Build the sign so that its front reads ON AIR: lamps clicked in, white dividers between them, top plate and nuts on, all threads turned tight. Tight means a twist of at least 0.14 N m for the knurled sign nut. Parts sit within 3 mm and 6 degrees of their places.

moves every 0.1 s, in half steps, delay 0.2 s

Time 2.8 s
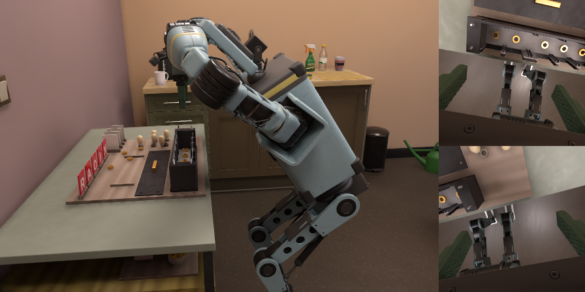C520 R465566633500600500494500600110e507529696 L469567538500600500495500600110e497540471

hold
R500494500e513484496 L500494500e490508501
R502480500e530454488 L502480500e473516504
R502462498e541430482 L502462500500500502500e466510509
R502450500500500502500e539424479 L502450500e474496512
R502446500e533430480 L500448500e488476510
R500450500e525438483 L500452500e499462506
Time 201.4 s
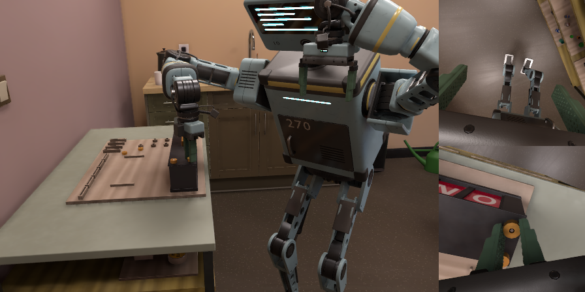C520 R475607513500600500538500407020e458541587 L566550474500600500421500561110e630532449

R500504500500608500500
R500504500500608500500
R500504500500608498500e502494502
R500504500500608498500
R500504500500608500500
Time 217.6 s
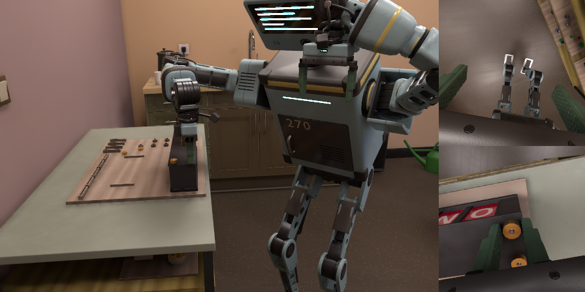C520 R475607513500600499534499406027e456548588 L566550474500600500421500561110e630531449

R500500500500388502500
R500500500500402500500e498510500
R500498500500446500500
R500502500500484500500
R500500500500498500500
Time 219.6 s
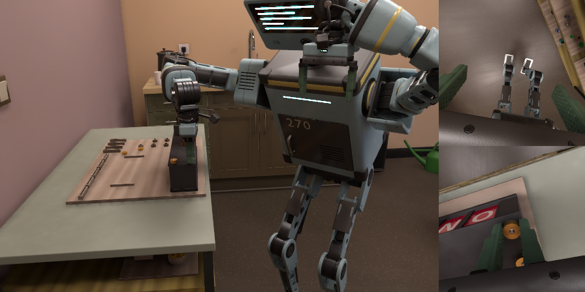C520 R475607513500600500481500402021e456546588 L566550474500600500421500561110e630531449

R500500500500612500500e502492500
R500500500498612500500
R500500500498612500500
R500500500500612498500
R500500500500612498500e505488497
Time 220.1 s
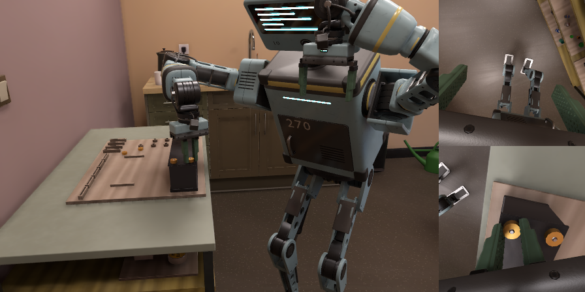C520 R475608513500600500405500469021e457543588 L566550474500600500421500561110e630531449

R500500500500612498500
R500500500500612498500e504488501
R500500500500610500500
R500500500500612500500e504488499
R500500500498612500500
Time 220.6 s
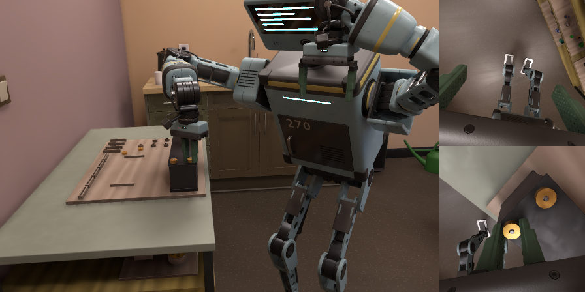C520 R475608513500600500425500567021e459539587 L566550474500600500421500561110e630532449

R500500500498612500500
R500500500500612498500e504490499
R500500500500612498500
R500500500500598500500
R500500500500556500500
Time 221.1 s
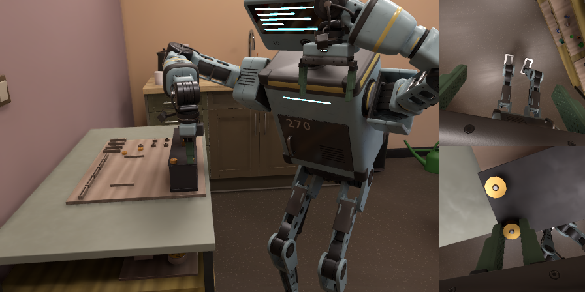C520 R475608513501600500520500598021e460535587 L566550474500600500421500561110e630532449

R500500500500520500500
hold
hold
R500500500500544500504
R500500500500580500500
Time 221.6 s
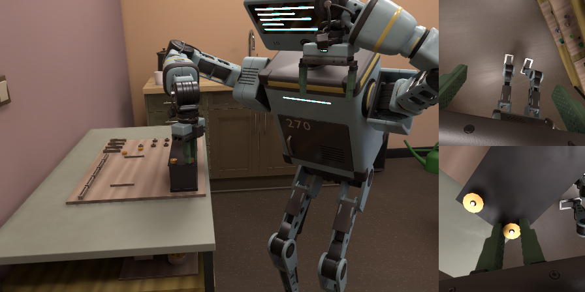C520 R475608512501600500552500585021e461534587 L566550474500600500421500561110e630531449

R500500500500560500500e502494500
R500500500500522500500
hold
hold
hold
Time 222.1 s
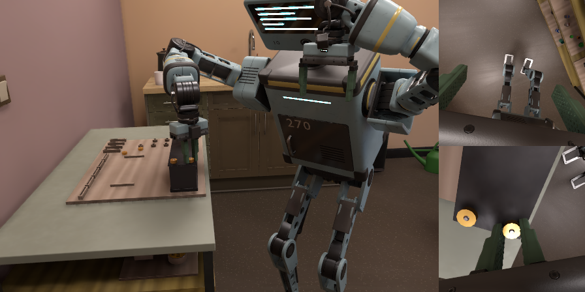C520 R475608512500600500581500559021e461532586 L566550474500600500421500561110e630531449

hold
R500500500500500500510
hold
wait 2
R500490500
R500472500
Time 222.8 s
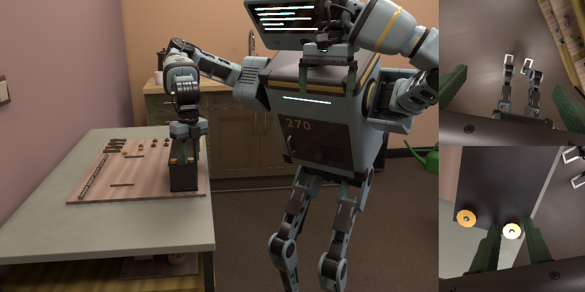C520 R475608512500600500581500559031e461532586 L566550474500600500421500561110e630531449

R486464514500492500500
R462468539500478500500
R443480563500468500505
R431492575500462500500
R426504578500458500500e484536585
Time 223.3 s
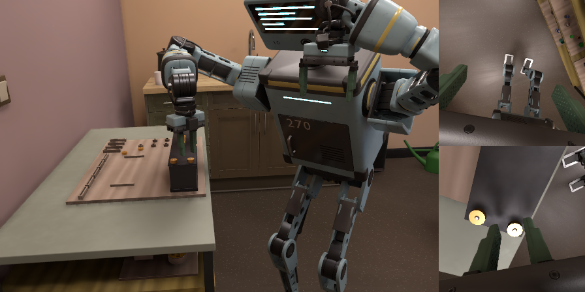C520 R470601518500600500574500568031e460532596 L566550474500600500421500561110e630531449

R424510578500456500500e486546583
R424516578502456500500
R426520578502458502500
R427524577500458502500
R427526577500458500500
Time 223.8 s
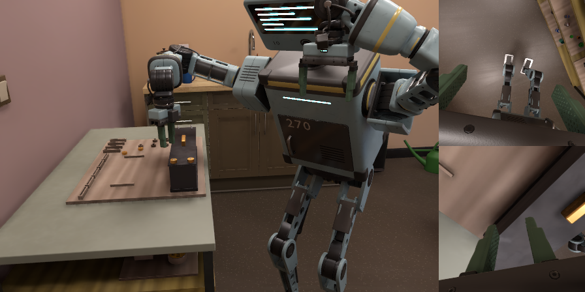C520 R450603539501600500542500591036e457542618 L566550474500600500421500561110e630531449

R427526577502458500500
R427526577502458500500
R429526577500458500500
R429526577500458502500
R427526577502458502500
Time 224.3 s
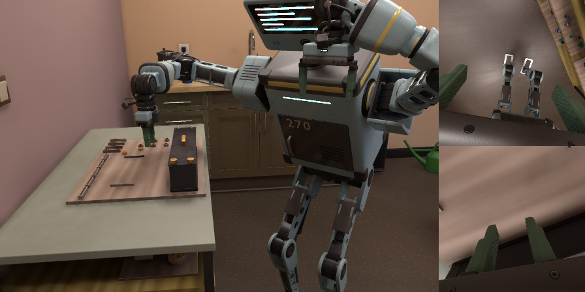C520 R430609560501600499504500600036e459553633 L566550474500600500421500561110e630531449

R427526575502458500500
R427526577502458500500
R427526577500458502500
R429526575500460502500
R434524569500462502500e498510500
